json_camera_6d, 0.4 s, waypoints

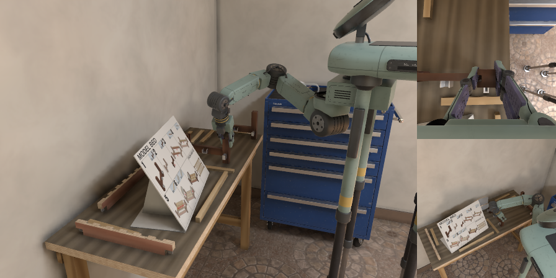R 84 9 1489, 18 65 73, 94 11 -33, 29. Base. Camera 660, -2 -93 -36
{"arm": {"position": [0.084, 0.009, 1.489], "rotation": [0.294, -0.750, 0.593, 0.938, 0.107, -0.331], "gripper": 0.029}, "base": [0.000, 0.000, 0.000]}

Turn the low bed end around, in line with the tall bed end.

{"arm": {"position": [0.127, -0.061, 1.481], "rotation": [-0.079, -0.762, 0.642, 0.997, -0.047, 0.067], "gripper": 0.000}, "base": [0.000, 0.000, 0.000]}
